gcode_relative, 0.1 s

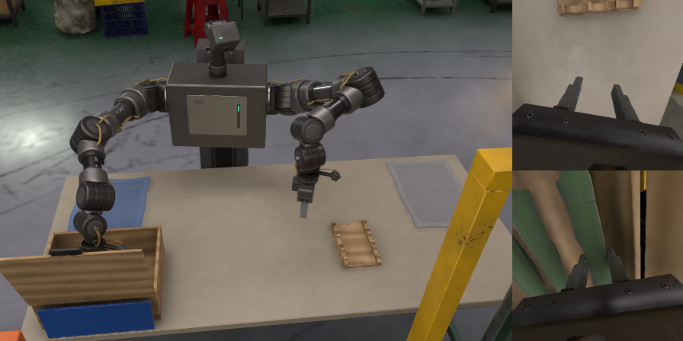R 768 -294 94, 35 5 -94, 93 12 35, 32. L 493 304 181, 0 0 -100, 99 -17 0, 50. Base. Camera 1642 156 1259, -78 -1 -63, -2 100 1

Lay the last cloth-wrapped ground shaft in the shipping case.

T1 G91 G1 X1.2 Y0.2 Z-5.5 A0.1 B-0.2 C0.0 S0.4
